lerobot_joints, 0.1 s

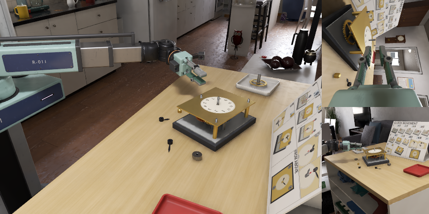R joints -45 87 90 90 -82 -75 5, 695 340 126, 85 -50 -14, 9 -13 99, 20. Torso joints 558. Base. Camera 996 -443 489, -44 75 -50, 87 50 -1
{"j1.pos": -45.2, "j2.pos": 87.3, "j3.pos": 90.0, "j4.pos": 90.0, "j5.pos": -82.4, "j6.pos": -75.2, "j7.pos": 4.5, "grip.pos": 21, "t1.pos": 557.6, "forward.pos": 0.0, "left.pos": 0.0, "turn_left.pos": 0.0}

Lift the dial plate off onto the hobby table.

{"j1.pos": -45.2, "j2.pos": 81.5, "j3.pos": 80.6, "j4.pos": 80.6, "j5.pos": -91.9, "j6.pos": -71.0, "j7.pos": 9.3, "grip.pos": 21, "t1.pos": 557.6, "forward.pos": -0.1, "left.pos": -0.2, "turn_left.pos": 0.0}
